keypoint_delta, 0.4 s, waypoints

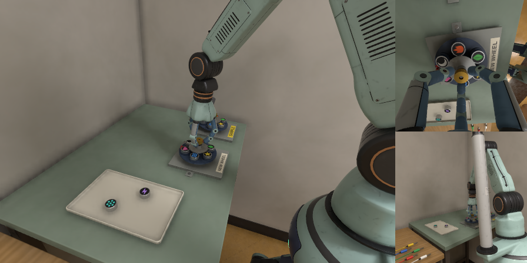R 31 371 568, 0 100 0, 58 0 -81, 31, tips 0 -23 146, 20 11 147, -20 12 146. Base. Camera 456, 4 51 86, 100 -7 0

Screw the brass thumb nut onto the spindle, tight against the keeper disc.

R500500500524500487477500513t500506500i498499499m503498500
